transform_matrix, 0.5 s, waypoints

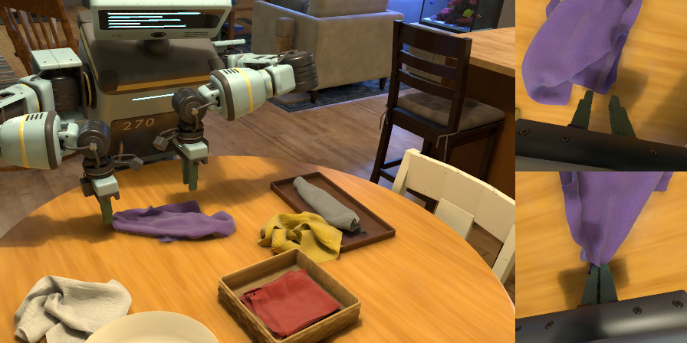R 400 -231 35, 1 5 -100, 100 0 1, 2. L 402 -18 81, 0 0 -100, -100 1 0, 26. Base. Camera 1450 -469 717, -75 47 -47, 51 86 5
right matrix: 0.000 1.000 0.008 0.400 0.999 -0.001 0.051 -0.231 0.051 0.008 -0.999 0.035; gripper: 0.002
left matrix: -0.007 -1.000 0.001 0.402 -1.000 0.007 -0.003 -0.018 0.003 -0.001 -1.000 0.081; gripper: 0.026
base: 0.000 0.000 0.000

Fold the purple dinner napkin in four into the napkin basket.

right gripper: 0.003
left matrix: 0.016 -1.000 0.001 0.399 -1.000 -0.016 -0.002 -0.019 0.002 -0.001 -1.000 0.060
